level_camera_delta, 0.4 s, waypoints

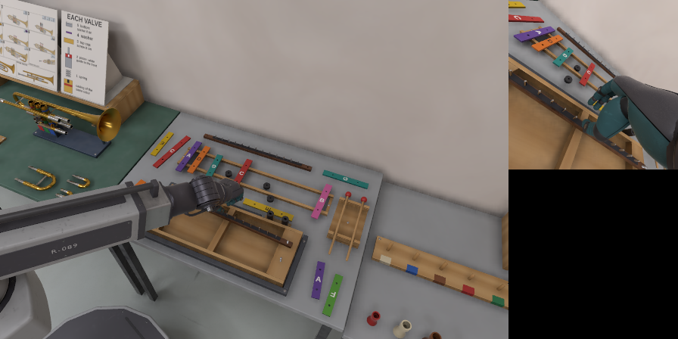R -84 911 630, 0 100 0, 44 0 90, 29, tips 15 26 122, 23 71 123, 6 70 122, -9 31 78, -18 32 70. Base. Camera 1000, 0 76 65, 100 -1 0

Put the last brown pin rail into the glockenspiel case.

R548521649500497501501t500498500i500499500m500500501r500500500l500500501 B500500500
